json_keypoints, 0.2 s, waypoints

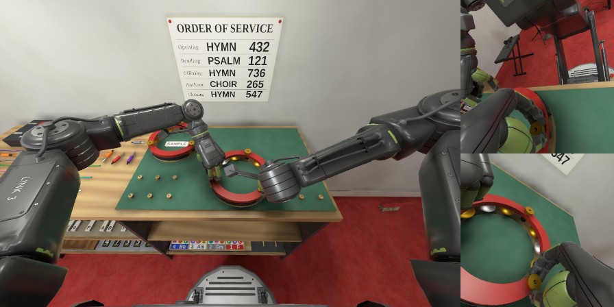R 374 -106 69, -1 1 -100, 96 -28 -1, 16, tips 10 32 123, 24 62 125, 6 64 125, -10 42 56, -22 42 51. L 433 73 69, -1 1 -100, 79 61 -1, 12, tips 15 -35 123, 24 -57 124, 5 -67 125, -10 -43 56, -22 -42 50. Base. Head 0 46. Camera 103 0 516, 70 0 -72, 0 -100 0
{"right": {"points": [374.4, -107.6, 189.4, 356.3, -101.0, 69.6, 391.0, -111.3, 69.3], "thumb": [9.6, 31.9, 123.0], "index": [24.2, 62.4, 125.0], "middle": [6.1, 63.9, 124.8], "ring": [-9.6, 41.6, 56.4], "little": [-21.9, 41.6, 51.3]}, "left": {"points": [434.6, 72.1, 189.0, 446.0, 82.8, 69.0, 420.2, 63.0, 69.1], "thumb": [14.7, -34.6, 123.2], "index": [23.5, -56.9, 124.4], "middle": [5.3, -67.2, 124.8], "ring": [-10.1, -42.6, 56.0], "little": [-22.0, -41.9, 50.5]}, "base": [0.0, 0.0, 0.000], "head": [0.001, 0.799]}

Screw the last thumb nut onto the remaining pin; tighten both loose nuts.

{"right": {"points": [374.8, -106.7, 189.5, 364.6, -100.6, 69.6, 382.8, -109.7, 69.3], "thumb": [23.2, 59.8, 111.6], "index": [21.1, 46.6, 119.1], "middle": [5.4, 50.2, 119.3], "ring": [-10.2, 42.7, 55.9], "little": [-21.4, 41.0, 51.8]}, "left": {"points": [433.7, 72.3, 188.9, 440.7, 79.3, 68.9, 424.6, 67.4, 68.9], "thumb": [17.6, -60.6, 112.0], "index": [21.4, -49.8, 122.2], "middle": [5.6, -47.6, 116.6], "ring": [-10.6, -42.1, 56.6], "little": [-21.0, -40.5, 51.5]}}
